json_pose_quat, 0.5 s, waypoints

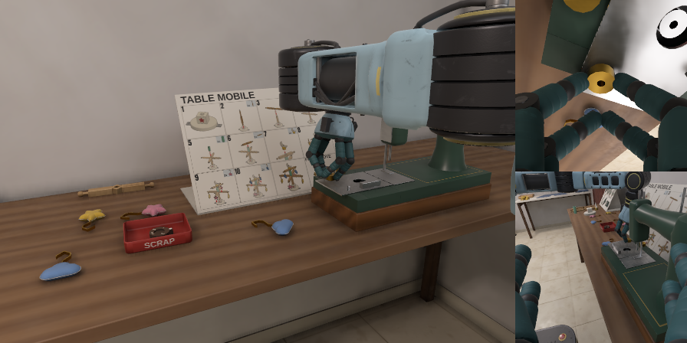R 368 -337 265, 19 98 -7, 98 -20 -9, 112, tips 19 -66 131, 19 66 131, -19 66 131, -19 -66 131. L 550 107 96, -12 22 -97, -88 -47 0, 17, tips 18 16 131, 19 -17 131, -19 -6 127, -19 7 127. Camera -162 516 370, 90 -31 -31, -33 -94 -2
{"right": {"position": [0.368, -0.337, 0.265], "rotation": [0.456, -0.584, -0.440, -0.507], "gripper": 0.112, "thumb": [0.019, -0.066, 0.131], "index": [0.019, 0.066, 0.131], "middle": [-0.019, 0.066, 0.131], "ring": [-0.019, -0.066, 0.131]}, "left": {"position": [0.550, 0.107, 0.096], "rotation": [0.066, -0.849, 0.512, 0.108], "gripper": 0.017, "thumb": [0.018, 0.016, 0.131], "index": [0.019, -0.017, 0.131], "middle": [-0.019, -0.006, 0.127], "ring": [-0.019, 0.007, 0.127]}}

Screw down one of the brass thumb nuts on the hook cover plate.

{"right": {"position": [0.369, -0.337, 0.265]}, "left": {"position": [0.569, 0.105, 0.095], "rotation": [0.121, -0.372, 0.919, 0.048], "gripper": 0.002, "thumb": [0.018, 0.006, 0.128], "index": [0.019, -0.002, 0.125], "middle": [-0.019, -0.005, 0.127], "ring": [-0.019, 0.006, 0.126]}}
